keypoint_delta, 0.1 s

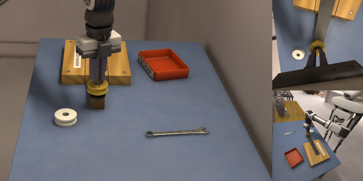R -65 584 1088, 1 100 0, 86 -1 50, 12. Base. Camera 679, 3 50 87, 100 -7 0

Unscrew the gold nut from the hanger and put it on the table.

R500500500517500499482500501 B500500500
